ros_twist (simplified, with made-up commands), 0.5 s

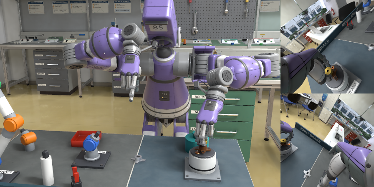R 530 -79 251, 0 0 -100, 100 0 0, 72, tips 15 -12 123, 15 105 124, 6 44 75, -10 40 66. L 592 166 114, 0 0 -100, -93 36 0, 21, tips 14 -28 124, 24 -65 125, 7 -64 125, -10 -40 61. Base. Camera 1545 90 558, -95 -14 -29, -14 99 -1

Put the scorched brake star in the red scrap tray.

right_twist: {linear: {x: 0.000, y: 0.000, z: 0.000}, angular: {x: 0.00, y: 0.00, z: 0.00}}
right_gripper: {position: 0.072}
right_thumb: {thumb_x: 0.000, thumb_y: 0.000, thumb_z: 0.000}
right_index: {index_x: 0.000, index_y: 0.000, index_z: 0.000}
right_middle: {middle_x: 0.000, middle_y: 0.000, middle_z: 0.000}
right_ring: {ring_x: 0.000, ring_y: 0.000, ring_z: 0.000}
left_twist: {linear: {x: 0.001, y: 0.000, z: 0.000}, angular: {x: 0.01, y: -0.01, z: 2.04}}
left_gripper: {position: 0.006}
left_thumb: {thumb_x: 0.000, thumb_y: 0.000, thumb_z: 0.000}
left_index: {index_x: 0.000, index_y: 0.000, index_z: 0.000}
left_middle: {middle_x: 0.000, middle_y: 0.000, middle_z: 0.000}
left_ring: {ring_x: 0.000, ring_y: -0.004, ring_z: -0.009}
cmd_vel: {linear: {x: 0.000, y: 0.000}, angular: {z: 0.000}}
